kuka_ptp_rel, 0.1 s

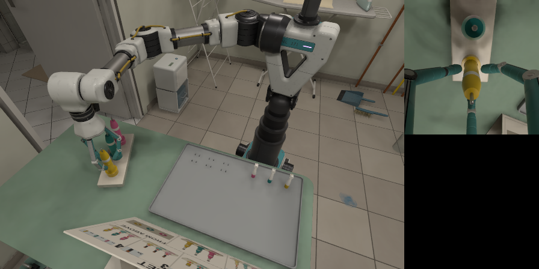R joints 89 52 -77 79 85 -96 -69, 679 -415 94, 1 2 -100, -10 99 2, 37, tips 0 -25 200, 21 12 199, -22 12 200. Torso joints 270. Base. Camera 913 95 704, -60 -35 -72, -51 86 1

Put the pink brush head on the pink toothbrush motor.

PTP_REL {A1 2.00, A2 -0.24, A3 -0.14, A4 -0.37, A5 0.87, A6 -1.64, A7 0.04}
GRIP(37.4)
